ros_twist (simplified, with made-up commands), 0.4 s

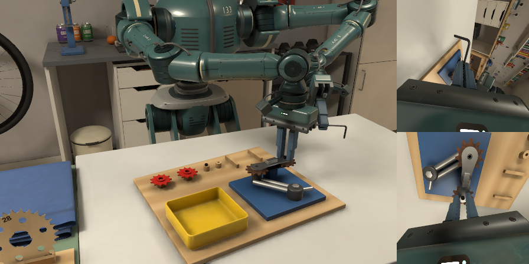R 556 32 886, 0 0 -100, -87 -50 0, 14. L 515 160 926, 80 -35 -49, 45 -19 87, 3. Base. Camera 1187 -393 1271, -87 29 -41, 32 95 -1

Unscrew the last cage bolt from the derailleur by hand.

right_twist: {linear: {x: 0.002, y: -0.001, z: 0.001}, angular: {x: 0.00, y: 0.00, z: -0.08}}
right_gripper: {position: 0.000}
left_twist: {linear: {x: 0.000, y: 0.000, z: 0.000}, angular: {x: 0.00, y: 0.00, z: 0.00}}
left_gripper: {position: 0.000}
cmd_vel: {linear: {x: 0.000, y: 0.000}, angular: {z: 0.000}}
